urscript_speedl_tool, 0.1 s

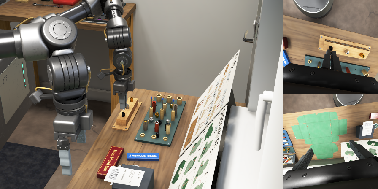R -150 639 836, 0 100 0, 14 0 99, 110. L -68 936 1534, 0 100 0, 26 0 97, 5. Base. Camera 1022, 0 50 87, 100 -1 0

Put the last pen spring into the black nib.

speedl(in_tool([0.000, 0.000, 0.000, 0.00, 0.00, 0.00]), a=5) # right
rq_move(0) # right
speedl(in_tool([0.001, -0.006, 0.027, 0.00, 0.00, 0.00]), a=5) # left
rq_move(255) # left
set_base([0.000, 0.000, 0.00])
